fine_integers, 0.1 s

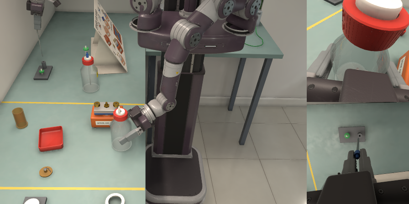R -132 -707 251, 3 -19 -98, -98 -19 1, 10. L 386 -283 71, 44 -82 -38, -88 -47 0, 84. Base. Camera 1201 -173 888, -78 2 -63, -1 100 4
-13185,-70677,25127,23180,-19125,2109,1036,38551,-28271,7135,19044,-11372,12736,8370,0,0,0

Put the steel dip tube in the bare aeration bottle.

-10766,-68576,29230,23793,-18625,2084,0,38551,-28247,7182,19042,-11379,12734,7354,-3,-2,0
